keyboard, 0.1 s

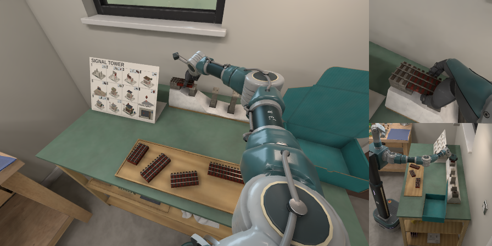R 11 459 761, -31 94 11, 28 -2 96, 45, tips 17 17 124, 24 77 125, 7 77 125, -10 43 56, -22 42 51. Base. Head -42 46. Camera 606, 0 72 69, 100 0 0

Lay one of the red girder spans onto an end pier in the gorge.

> z4 thumb 0 -1 0 index 0 1 0 middle 0 1 0
